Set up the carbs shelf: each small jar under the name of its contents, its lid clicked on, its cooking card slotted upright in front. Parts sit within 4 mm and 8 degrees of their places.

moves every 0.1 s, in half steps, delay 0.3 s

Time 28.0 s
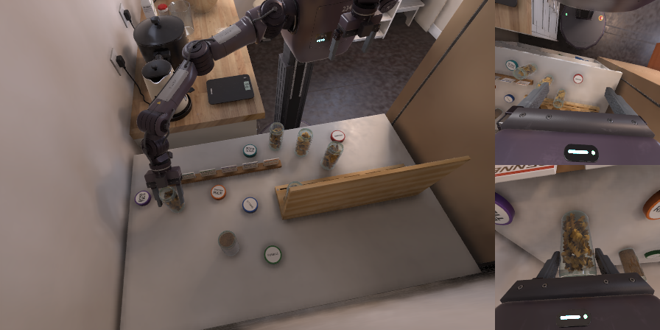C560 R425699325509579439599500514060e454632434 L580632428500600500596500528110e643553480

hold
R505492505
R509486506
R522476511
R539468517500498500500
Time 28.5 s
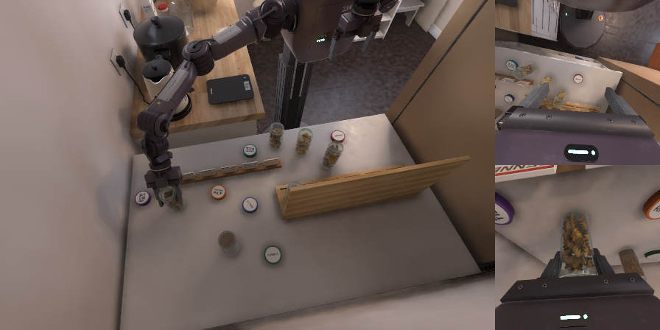C560 R425699325509579439599500514057e454632433 L580632428500600500596500528110e643553480

R562464526500494500500
R582464530500492500500
R596468531498492500500
R604472532498492500500
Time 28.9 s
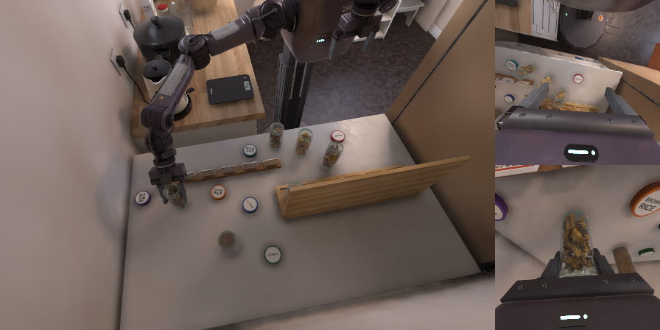C560 R431695327509579439599500515057e451629438 L580632428500600501596500528110e643553480

R606476531500490500500
R606476529500490500500
R609476527498492498500
R609478527498492498500
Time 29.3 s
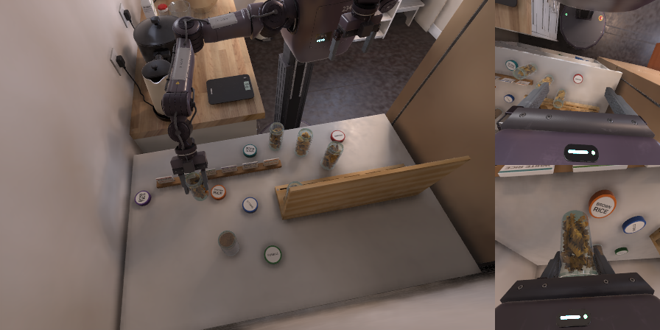C560 R452689333513579440598500521057e447621449 L580632428500600501596500528110e643553480

R607480525498492500500
R608484523496492499500
R610486521496492499500
R608486521498494500500
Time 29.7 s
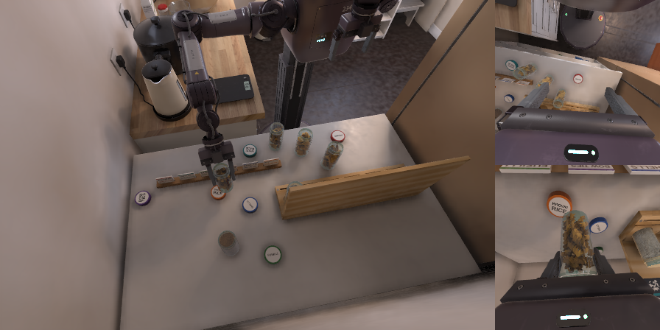C560 R473685338516578440597500526057e446617453 L580632428500600501596500528110e643553480

R608486519498494498500
R609488515497492497500
R609490515
R610492513498494500500e527538438
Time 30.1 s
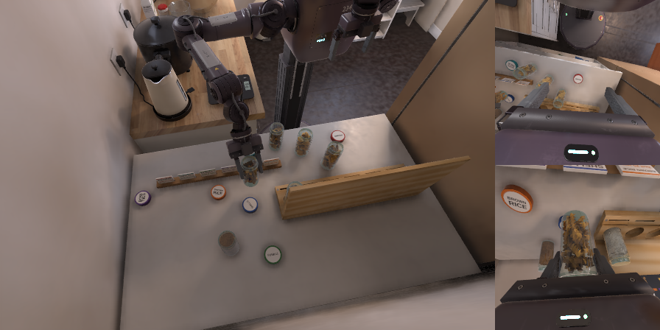C560 R500682343520577439595500531057e446620450 L580632428500600501596500528110e643553480

R610494511498494500500
R610494509498496500500
R610498509498496500500
R609498507498496500500
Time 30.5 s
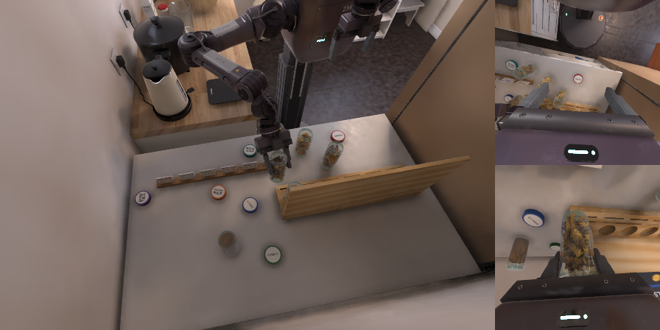C560 R524680346524575439593500536057e451628439 L580632428500600500596500528110e643553480

R609500505500496500500
R610502503e579528429
R608504501500498500500e583520436
R609504499e590518442
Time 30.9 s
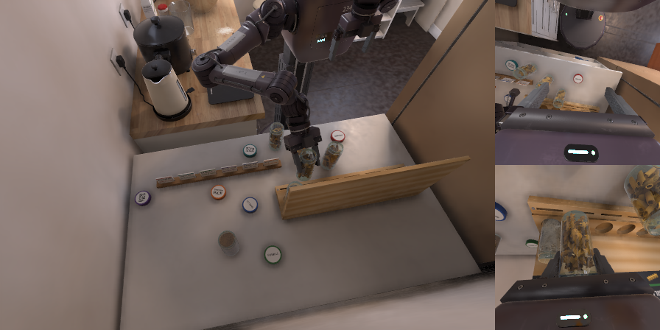C560 R546680347526575439592500538057e462637423 L580632428500600500596500528110e642553480

R609506499500498500500e595516449
R607506496500498500500
R608508494502498500500
R606510492504500501500
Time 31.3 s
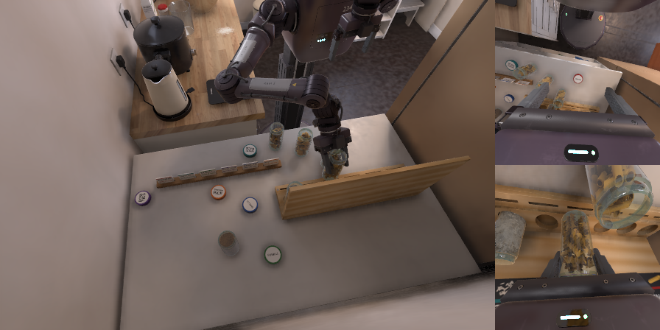C560 R573682346527575439592500540057e481642409 L580632428500600501596500528110e642553480

R604510490
R602512491504500501500
R590512493504500501500
R573508491502500500500e576484498
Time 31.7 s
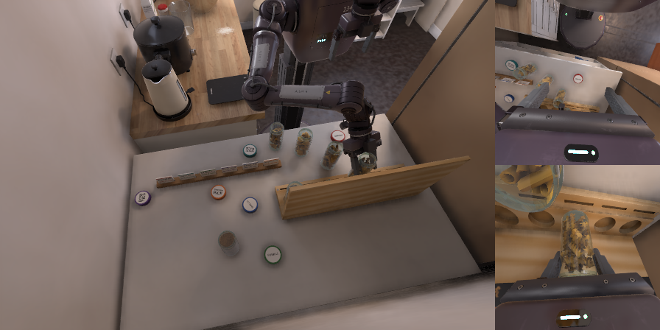C560 R597685344526577441591500541057e504644401 L580632428500600500596500528110e642553480

R548504494502500500500
R529500496
R513500499
R502498502500500500500
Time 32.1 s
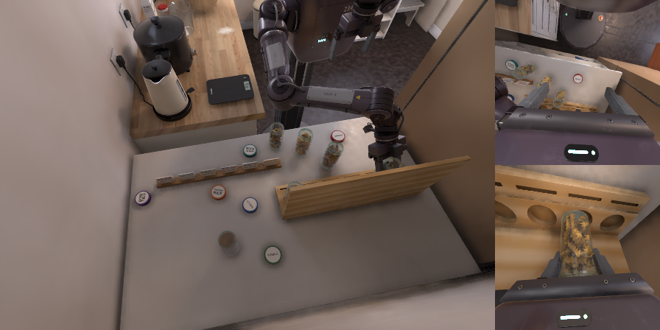C560 R616688342525578443591500540057e524642399 L580632428500600500596500528110e642553480

hold
hold
hold
hold
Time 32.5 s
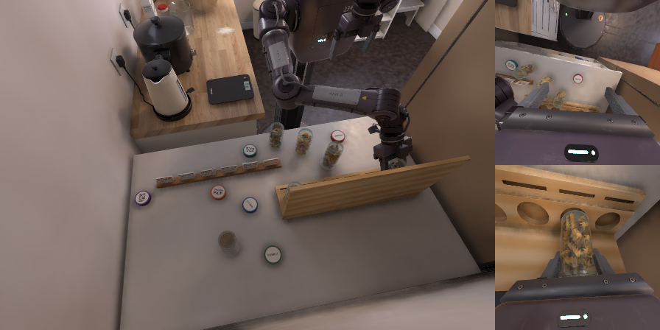C560 R619689341525579443592500540057e528642399 L580632428500600500596500528110e642553480

R498496502
hold
R498498502
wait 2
R499496504
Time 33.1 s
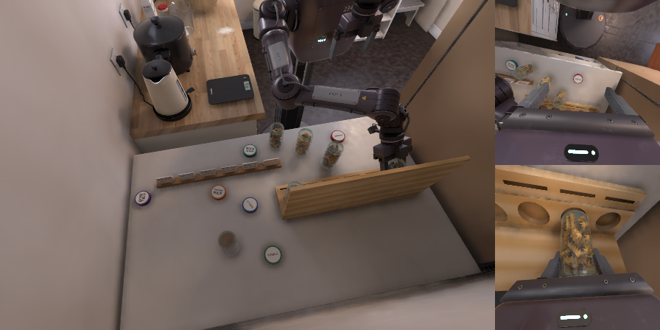C560 R619688341525579443592500540057e528642399 L580632428500600500596500528110e642553480

R500498502
R500500500
R500506498502502500500
R501514496
R501520496
R500524500
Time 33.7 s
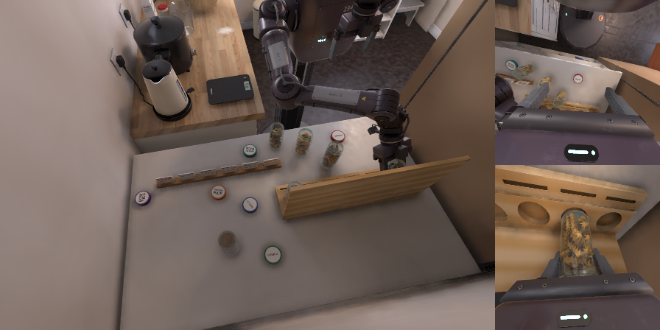C560 R619689341525579443592500540057e528642399 L580632428500600500596500528110e642553480

R498520502
R498512502
R499506504
hold
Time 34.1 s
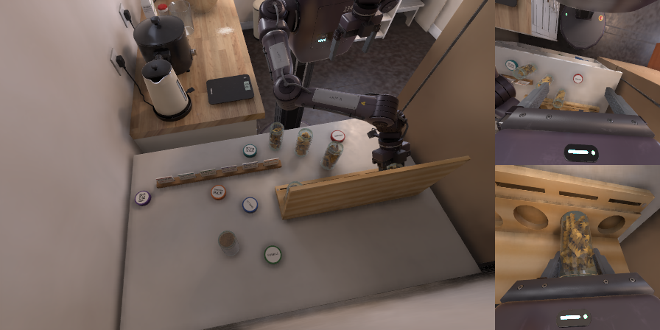C560 R619694340524579444592500539057e529643400 L580632428500600500596500528110e642553480

hold
hold
R500500502502498500519
hold
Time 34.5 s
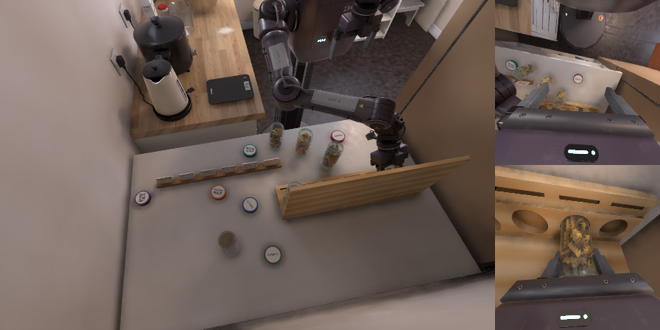C560 R619696340524579444592500539057e528644400 L580632428500600500596500528110e642553480

hold
hold
hold
hold
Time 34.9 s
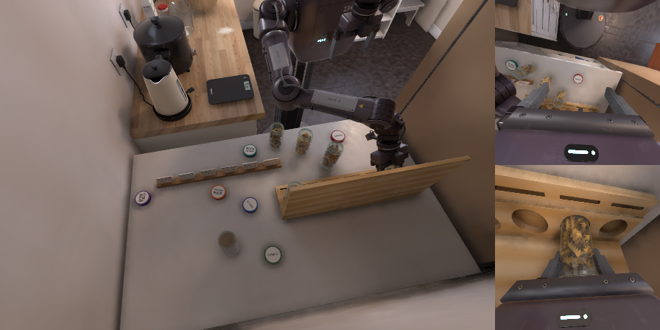C560 R619696339525579444592500540057e528644400 L580632428500600500596500528110e642553480

hold
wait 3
R498490508
R495480515
R489468524
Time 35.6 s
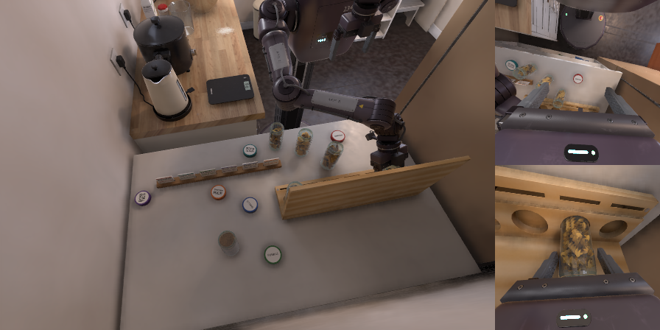C560 R619696340525579445592500540076e528644400 L580632428500600500596500528110e642553480

R481456531498500500510
R469444532496496499500
R454440531494492499500e450486493
R436442523493492496500
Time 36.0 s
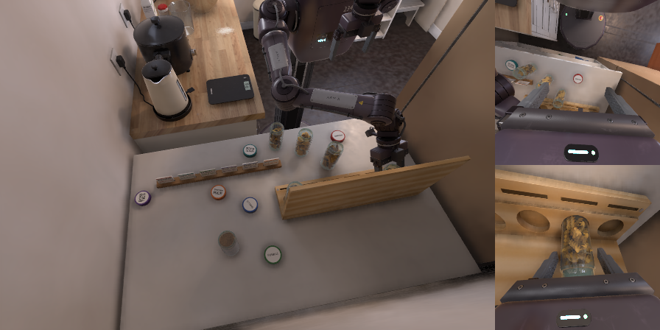C560 R618692342525579445592500540076e527644400 L580632428500600500596500528110e642553480

R420446512493492496500e410482501
R406456500495494497500e400470507
R399466493496496499500e401476516
R396474488498500500500
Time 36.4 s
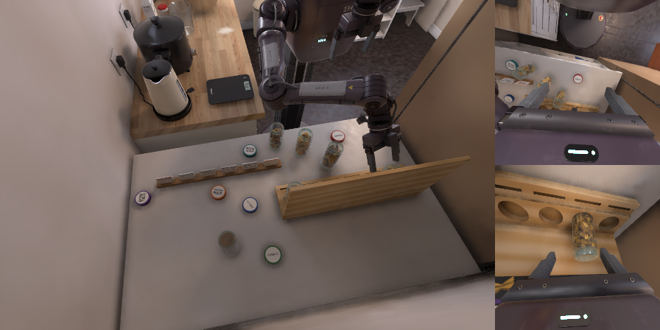C560 R608680348529576442590500544086e515642399 L580632428500600500596500528110e642553480

R395478482498504500500
R396484478498506500500
R397488476500508500500
R397490474502510500500
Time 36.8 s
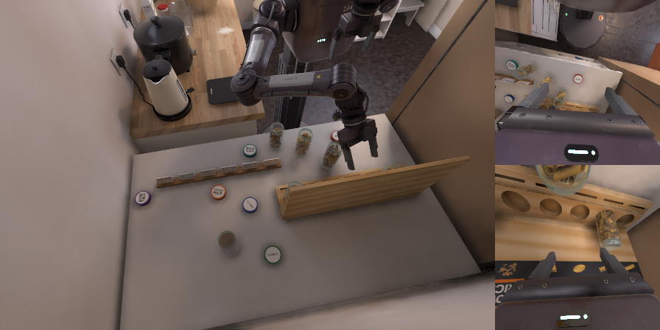C560 R586672347532574440588500547086e493637402 L580632428500600501596500528110e642553480

R398492472502512500500
R396494470500512500500e447484540
R396496470500514502500e453482537
R396498468502514502500
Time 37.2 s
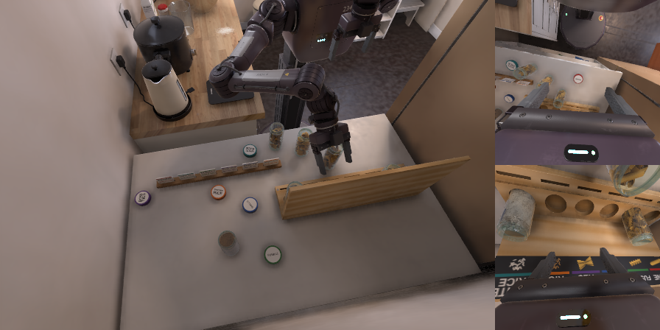C560 R562669340528574439591500541086e476636411 L580632428500600500596500528110e642553480

R399500464502516500500
R400502462502518500500
R398504462504518501500
R400506460504520501500
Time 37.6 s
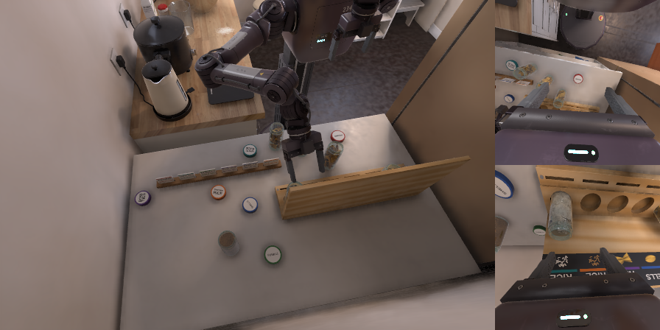C560 R538669333521574437595500532086e465633419 L580632428500600500596500528110e642553480

R401508458502522502500
R403510455502524502500
R404512453502526500500
R408514450502530500500
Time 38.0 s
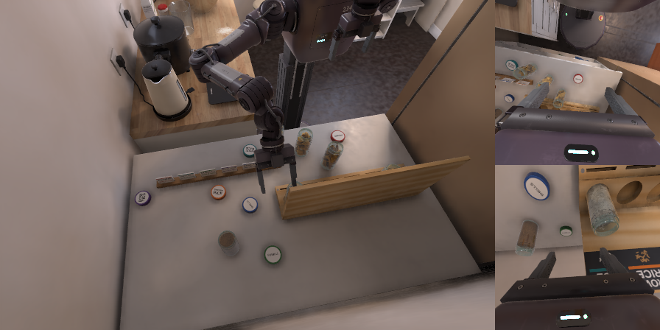C560 R518670324514576436598499520086e461632424 L580632428500600500596500528110e642553480

R413518447502532500500
R426518452502530500500
R443516459502526500500
R464512470502520500500
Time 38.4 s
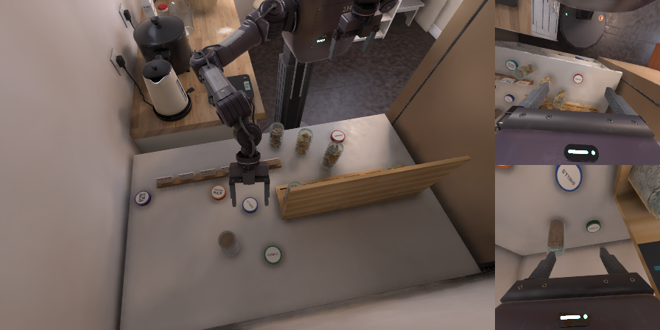C560 R493674312499578437600500498086e463632422 L580632428500600500596500528110e643553480

R479506481500514502500
R493502494
R500498502
R501496504500500500500
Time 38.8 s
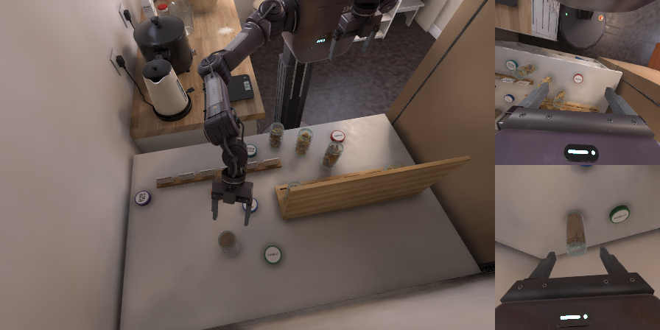C560 R480678301487579440598500478086e470633415 L580632428500600500596500528110e643553481

hold
hold
hold
hold
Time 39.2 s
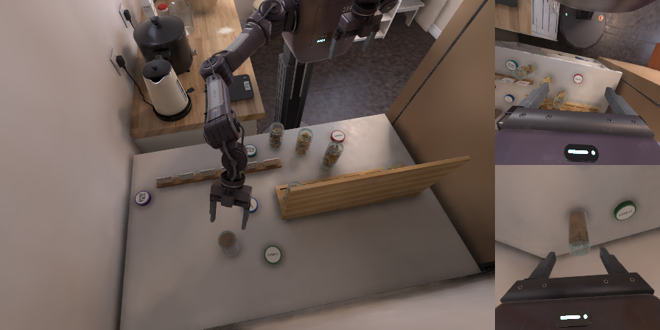C560 R478679300485579440597500475086e471633414 L580632428500600500596500528110e643553481

R503496503
R503496505
R503496505
hold
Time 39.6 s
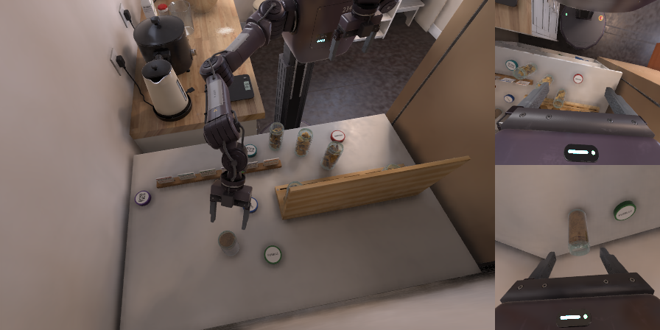C560 R479679300485579440597500476086e471633414 L580632428500600500596500528110e643553481

hold
R502504500
R503514495
R501528486
R497538477
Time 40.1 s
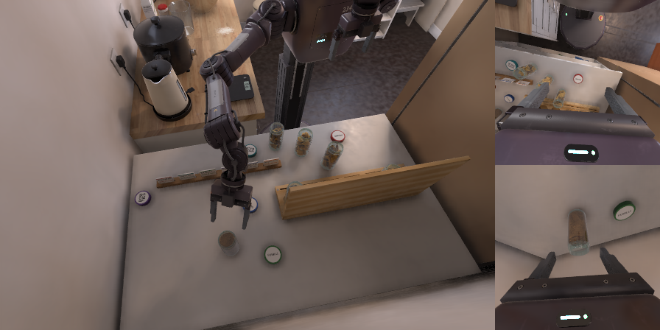C560 R479679300485579440597500476086e471633414 L580632428500600500596500528110e643553481

R495548468
R494554462
R491552463
R493544468498500500487
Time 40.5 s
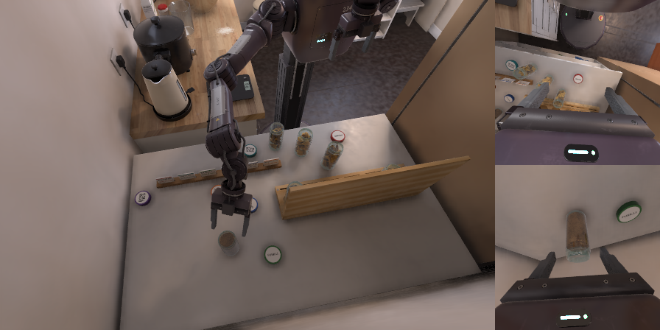C560 R478686295485579441597500476086e474635412 L580632428500600500596500528110e643553481

R496528479
R498514491
hold
hold
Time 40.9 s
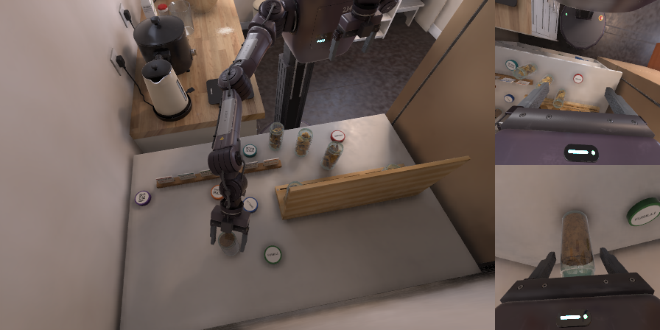C560 R476698287485579440597500476086e486637405 L580632428500600500596500528110e643553481

hold
R503496507500500500476
hold
R503496505
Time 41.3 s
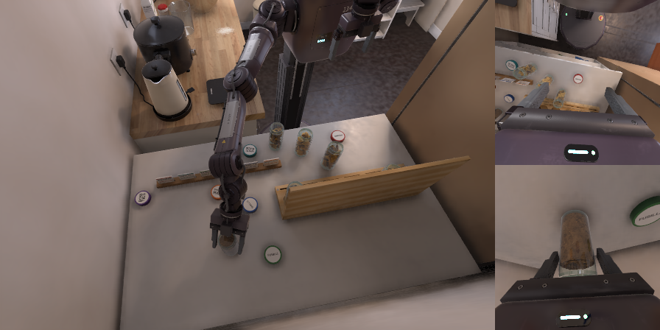C560 R476699286485579440597500476073e490636403 L580632428500600500596500528110e643553481

hold
hold
hold
hold
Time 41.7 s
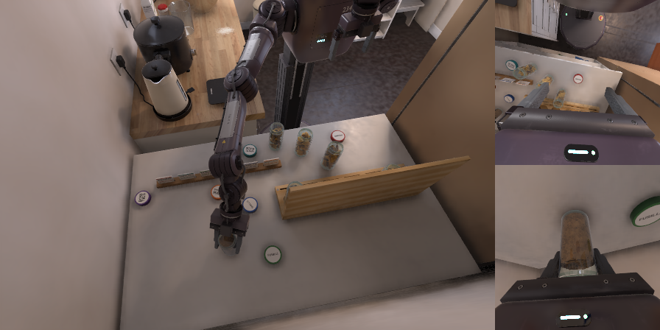C560 R476699286485579440597500476058e491636403 L580632428500600500596500528110e643553481

hold
R503496507
hold
R502496509
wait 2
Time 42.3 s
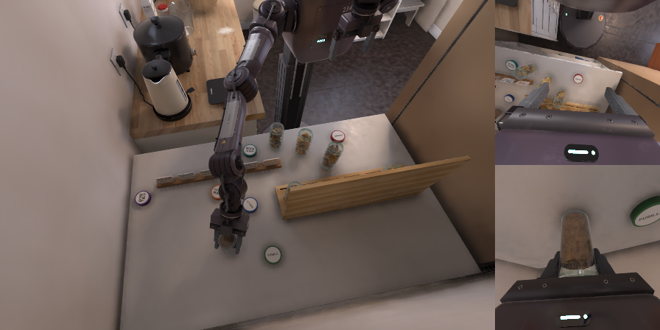C560 R476699285485579440597500476058e491636403 L580632428500600501596500528110e643553481

R505488507 L512504501496498499500
R508480510500498500500 L524510495492494498470
R519462514500492500500 L542518486485490495500
R530448521500484500500 L559526482479486493500
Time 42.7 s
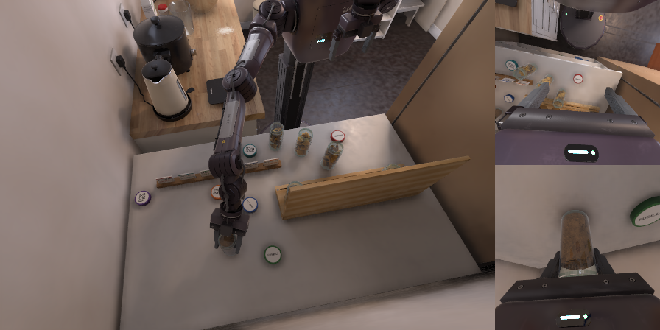C560 R476699286485579440597500476058e490637403 L580633428500600500596500528110e643553481

R544436532500474500500e464480517 L572528479473484490500e534510493
R556430543502468500500 L579524476472482488500e541518478
R562430552500466500500 L574512479474482488500e531514490
R563434558500464500500 L563500481478484489500
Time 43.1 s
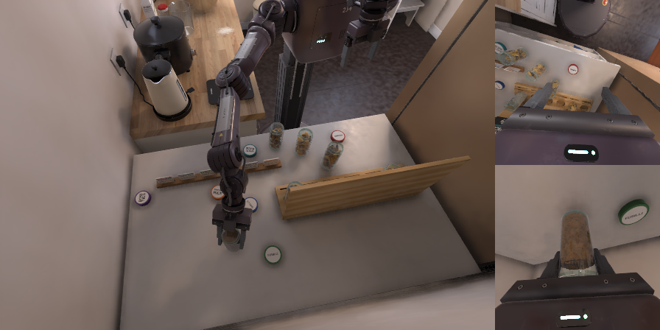C560 R481691288491579439599500485058e484636406 L590638424505599488593500537089e647554483

R556442563500466500500 L545490489483490492500
R548452561498470498500 L529488496489494494500
R537468549498476498500 L515492499
R524480532500486500500
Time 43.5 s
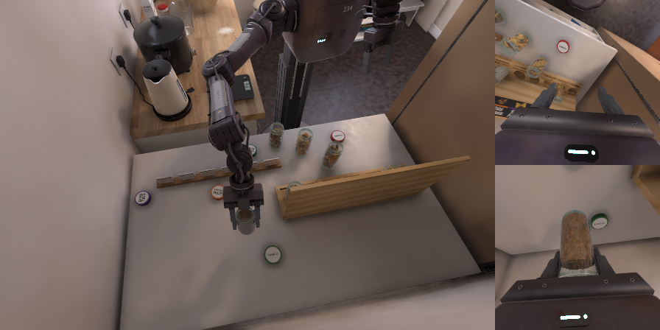C560 R494677299506579439599501511058e472632413 L605640419516595471588500548080e655556483

R513490515500494500500
hold
hold
hold
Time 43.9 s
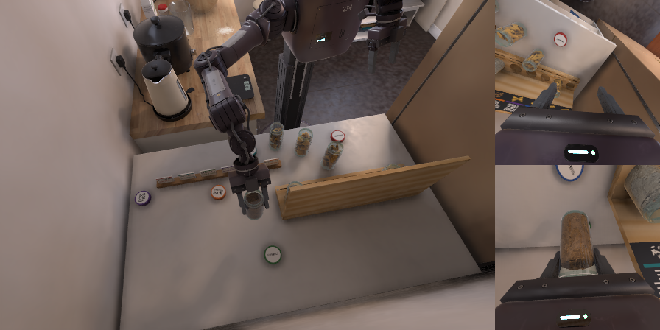C560 R500671309515579441597500525058e466631418 L608638418518593469587500549080e655556485

hold
hold
L503498505
R500496502 L503498507
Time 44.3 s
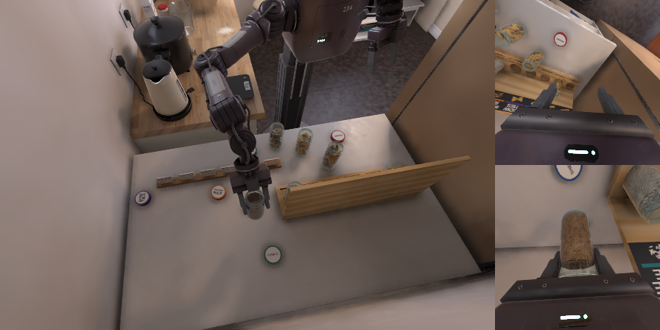C560 R500671308516579440597500525058e466631419 L608639418518593469587500549080e655556485

hold
R502494502
hold
hold
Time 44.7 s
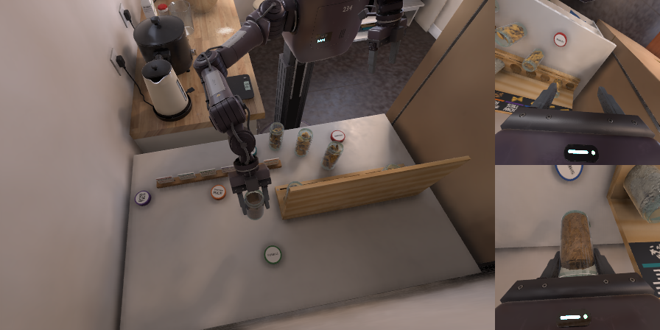C560 R500672308516579440597500525058e466631419 L608638418518593469587500549080e655556485

R503494505 L503498503
R503484505e503488497 L503488505e497488495
R501470504e503472497 L501474504e497474495
R501458504e505462495 L501462504e495464495
R501450506e506460493 L501452504e496460499
R501446504e506458493 L501448504e496458499
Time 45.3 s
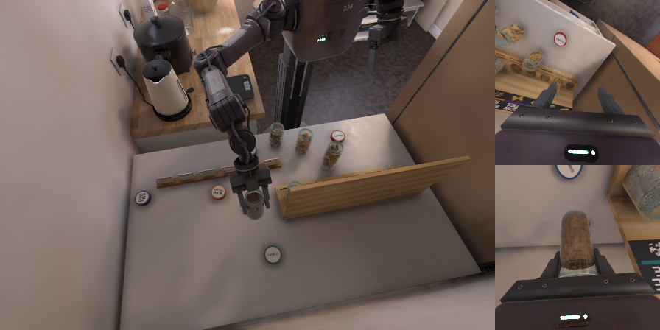C560 R500669308516579440597500525058e466630418 L608636418518593469587500549080e656555485

R501452504e506458493 L502454502e497460495
R501458504e505462495 L502460502e497460493
R501458504e505462495 L503462503e497460493
R503454505e505458495 L503460505e497460495
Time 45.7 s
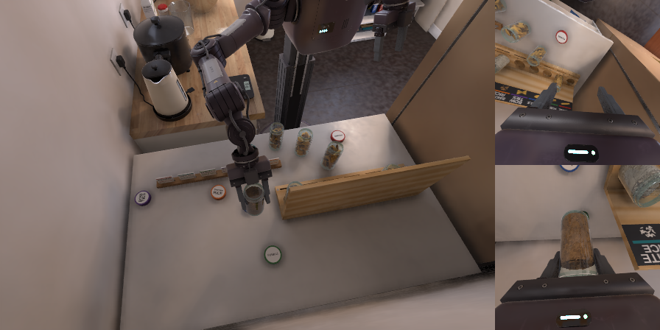C560 R500659308516579440597500525058e466621418 L608626419518593469587500549080e655546486

R503456505e505460495 L501460504e497460495
R501456504e505462495 L501460504e495460495
R501456504e505460495 L501460504e495460495
R501456504e505460495 L501460504e497460493
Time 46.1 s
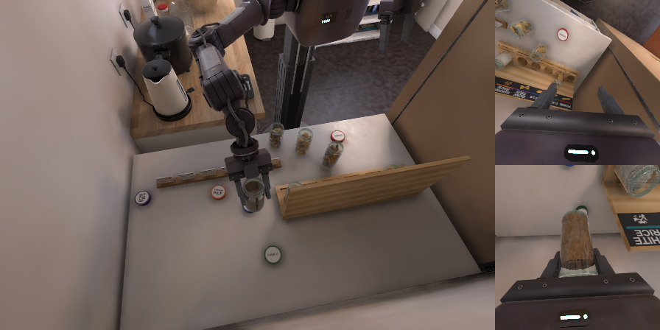C560 R500650308516579440597500525058e466612418 L608617418518593469587500549080e655537486

R501462504e505462497 L503464505e498460491
R503472505e503466497 L503474505e499464487
R503484505
hold
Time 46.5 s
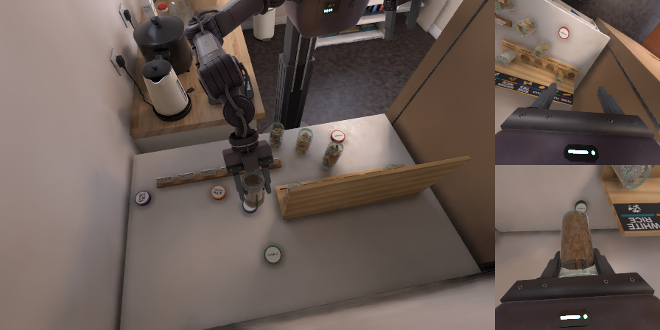C560 R500641308516579440597500525058e466603418 L608608418518593469587500549080e655528486

hold
L502496502
hold
B500500499
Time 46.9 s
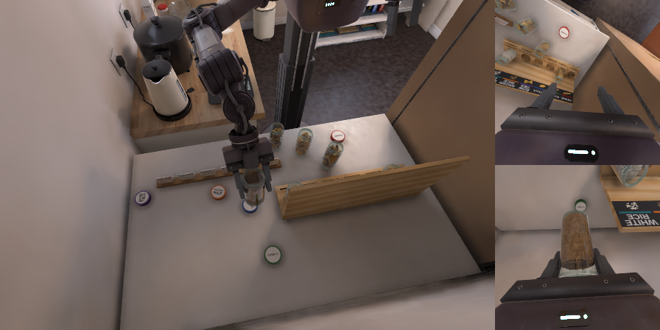C560 R500640308516579441597500525058e466599419 L608606418518593469587500549080e656524485

B502505490
B506515474
B509526457
B512532446
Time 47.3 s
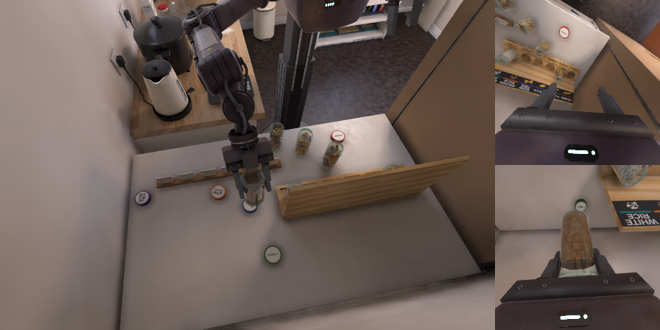C560 R500639308515579440597500525058e466599419 L608606418518593469587500549080e655524485

B513532445
B511528452
B507519467
B503508485
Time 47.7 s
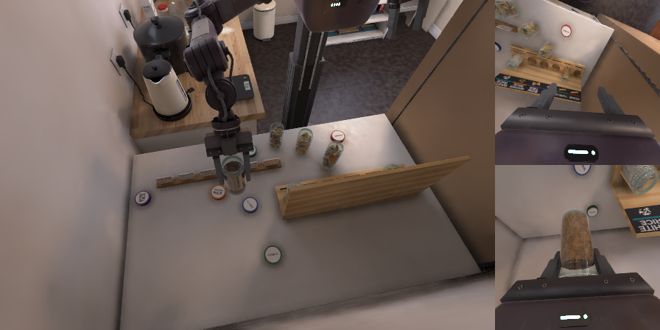C560 R485639318507579439599500511058e467599430 L608606412513593466593500536080e664524474

hold
B499496507
L500500500 B498491515
R510494502 B498492513
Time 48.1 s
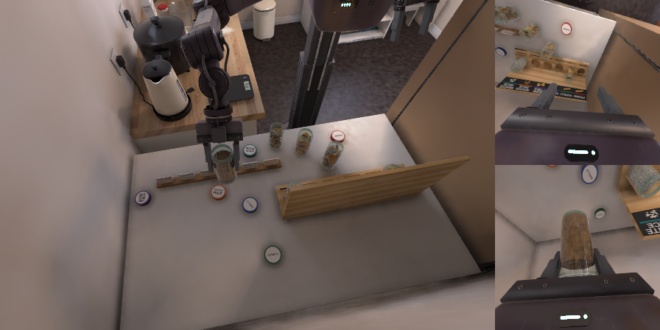C560 R480639324502579438600500504058e469599440 L609606409511593466596500529080e668524463

L509498504
hold
hold
hold
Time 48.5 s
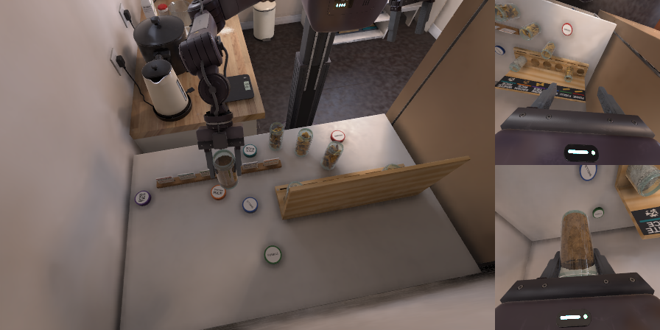C560 R481640321504579439600500507058e468599436 L607606410512593466595500532080e667524467

hold
hold
hold
hold
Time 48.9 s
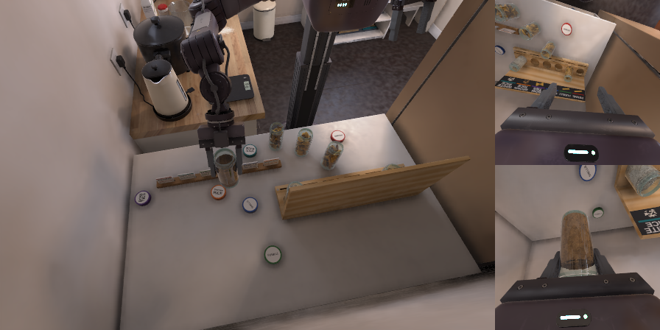C560 R482639322504579438600500507058e468599437 L608606410512593466595500532080e667524466

hold
hold
hold
hold
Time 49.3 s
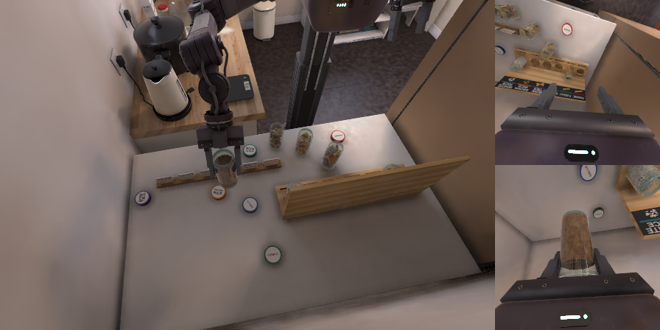C560 R481639322504579439600500507058e468599437 L607606410512593466595500532080e667524466

hold
hold
L502488509496502507500
L501476515494504517500e551520503
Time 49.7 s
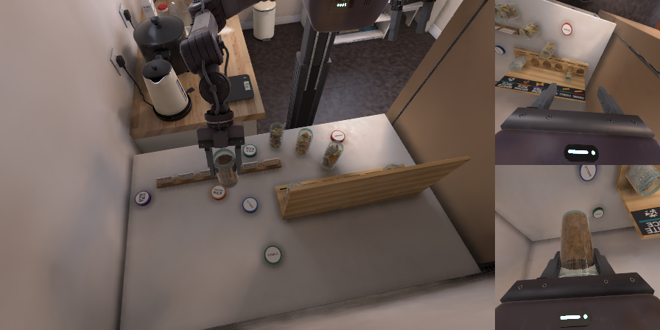C560 R481639322504579439600500507058e468599437 L608606410512593466595500532080e667524466

L502462519490506527500e577538504
L504454521489506532500e587546514
L503452523489506534500e585554514
R501496504 L499450524489506534500e579562511
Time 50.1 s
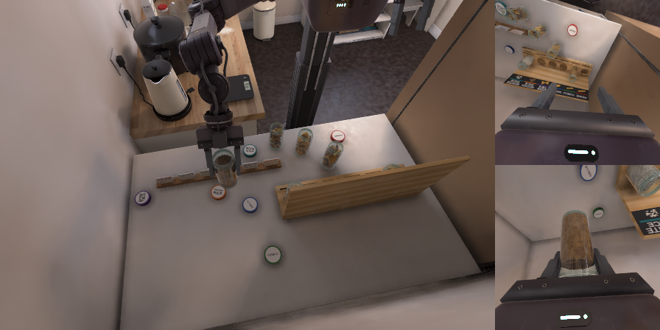C560 R481639322504579439600500507058e468599437 L607603411503593463595509530080e673526468

L497450524489506534500e574568510
L497450522487506532500e565568512
L500458518490506527500e549558510
L503470515493506521500e534548503
